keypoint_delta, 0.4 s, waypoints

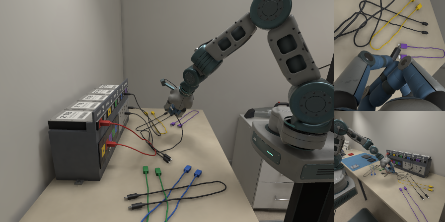R 38 310 891, -26 76 60, 92 0 40, 0, tips 0 -5 155, -23 0 95, 0 9 155, 16 0 125. Base. Camera 434, 1 33 95, 100 -3 0

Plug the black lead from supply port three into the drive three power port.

R486477497462500469456500479t500515490i499500503m500482489r504500495 B500500500
